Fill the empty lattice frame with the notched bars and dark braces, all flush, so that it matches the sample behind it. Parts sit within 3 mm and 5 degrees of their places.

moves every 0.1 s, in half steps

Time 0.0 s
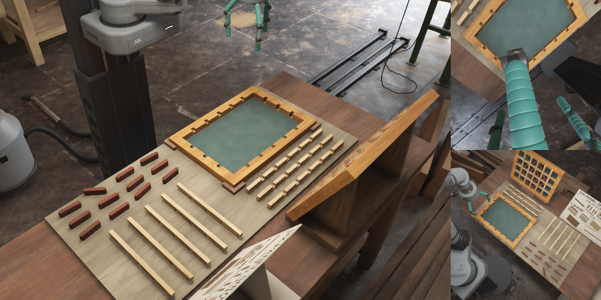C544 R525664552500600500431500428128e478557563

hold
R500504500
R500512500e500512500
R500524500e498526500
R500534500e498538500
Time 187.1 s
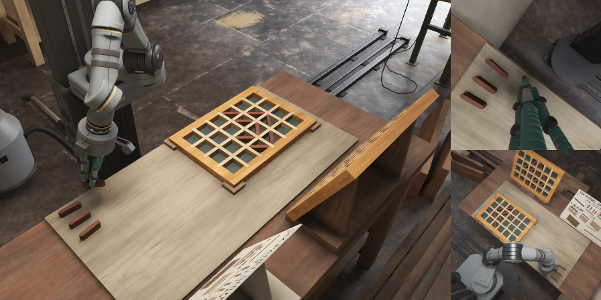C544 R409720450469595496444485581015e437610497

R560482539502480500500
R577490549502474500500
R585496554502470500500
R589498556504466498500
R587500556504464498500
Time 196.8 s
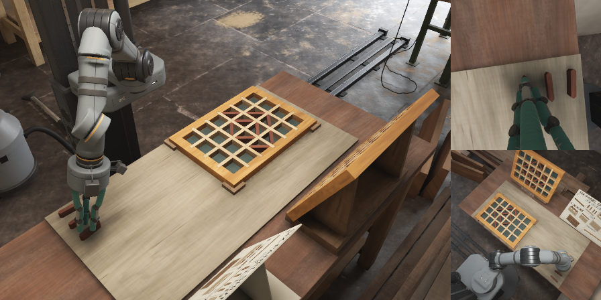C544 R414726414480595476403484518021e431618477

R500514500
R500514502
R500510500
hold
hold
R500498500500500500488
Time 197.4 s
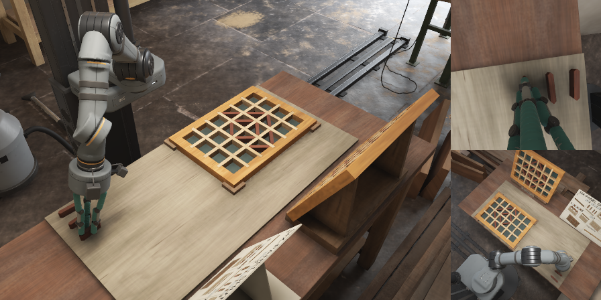C544 R414728414480595476403484518021e431619476

R500500500
hold
hold
hold
hold
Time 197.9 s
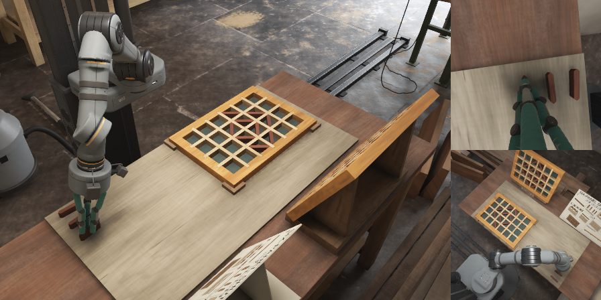C544 R414728414480595476403484518015e431619476

R500500500500500500504
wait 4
R500490500
R500478500
R500460502
R504452504500498500500
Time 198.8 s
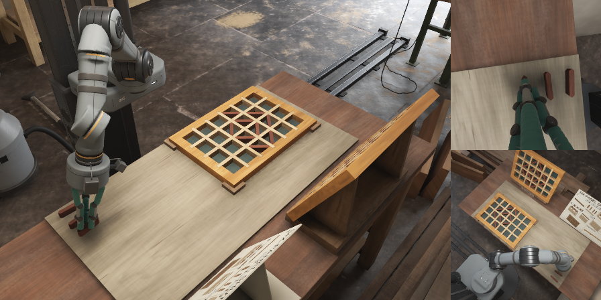C544 R414722414480595475403484517015e431617478

R516458521500496500500
R532470539502494500500
R548482562502492500500
R561492579502490500500
R568498588502488500500
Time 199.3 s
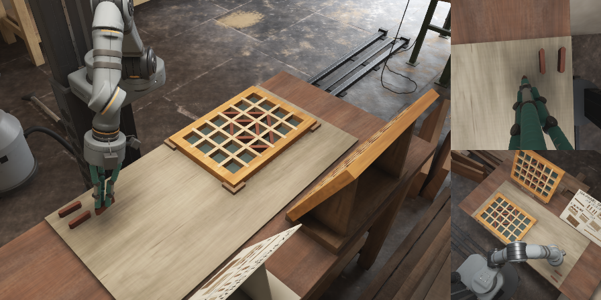C544 R424716427482595474402485511015e436609491

R570498590504486500500
R568500588504484500500
R568502588504484500500
R570502590504482500500
R568500590504482500500
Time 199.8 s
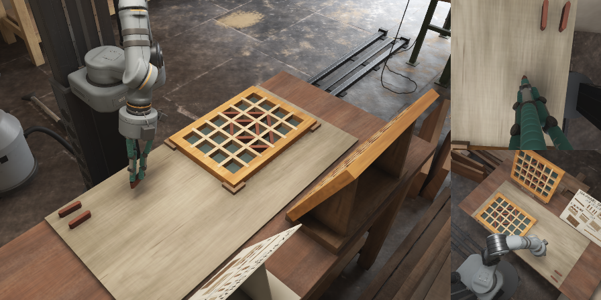C544 R444716453487595473401485494015e445604511

R570500588504482500500
R570500588506482499500
R570502588506482499500e524496570
R570502590504482498500e525500576
R568500590502482498500e519500575
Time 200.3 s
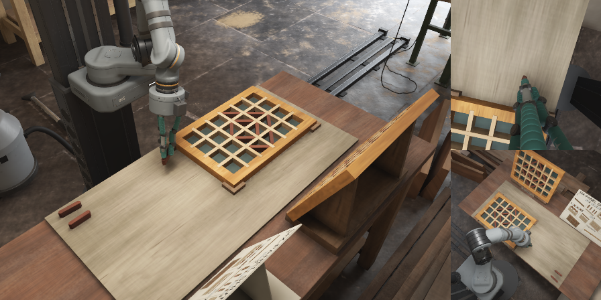C544 R463716477492596474404486477015e452602531

R568500588502482500500e516500569
R568502588504480500500e514500563
R568500590504482500500
R570500590504484500500
R570502588504484500500
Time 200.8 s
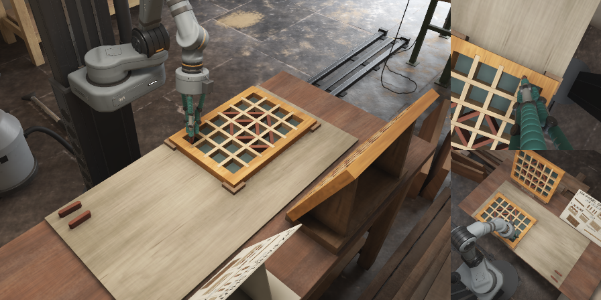C544 R481716502496597475409486461015e455602548

R570502588504484498500
R568502588504486498500
R562504581502488498500
R555508571502490498500
R541512552502492498500
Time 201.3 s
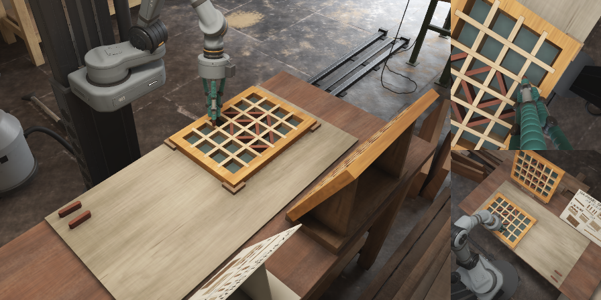C544 R497717523500597476414487451015e460603559

R527514536
R516512519502498500500
R507510507
hold
hold
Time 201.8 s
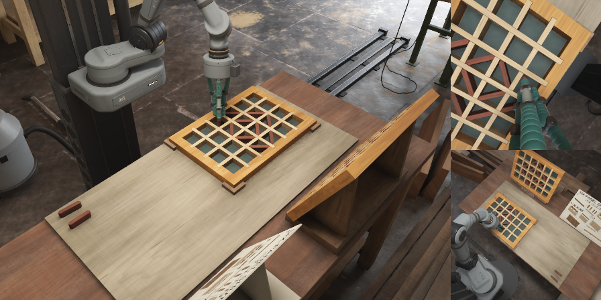C544 R500720527500597476414488450015e464605560

hold
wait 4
R500502500
R500508502
R500510500
R500508496
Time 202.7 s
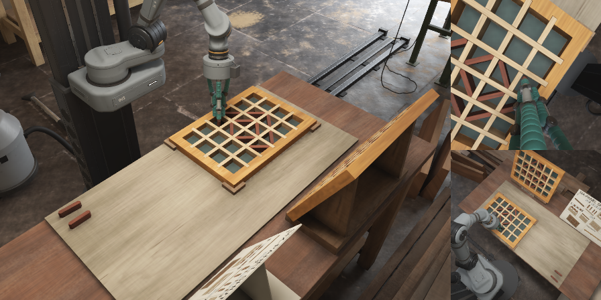C544 R500721527500597476414488450015e465605560

R499506494
R500508498
R500508502498500498500
R500510504494500499500
R498510504492500501500
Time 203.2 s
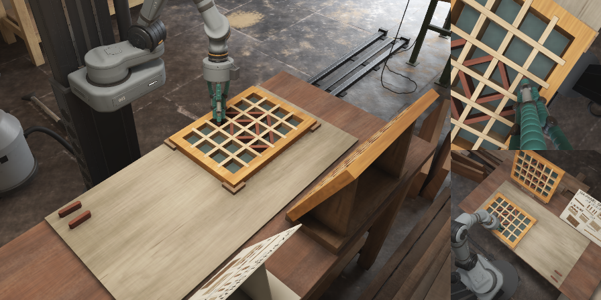C544 R500723526501597475414488450015e466606560

R500508504492500501500
R500508502494500501500
R500510502494500501500
R500510502
R500510502
